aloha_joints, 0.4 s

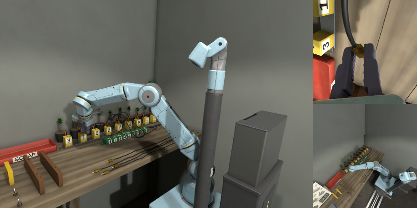R joints -37 34 1 73 -44 79 -90, 580 312 118, 30 -18 -94, -89 -40 -21, 13. Torso joints 326. Base. Camera -342 725 510, 68 -69 -23, -70 -71 5
[-0.639, 0.587, 0.010, 1.275, -0.760, 1.379, -1.577, 0.18, 0.326, 0.000, 0.000, 0.000]

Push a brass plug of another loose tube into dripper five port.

[-0.716, 0.756, -0.148, 1.068, -1.061, 1.543, -1.750, 0.00, 0.326, 0.000, 0.000, 0.000]
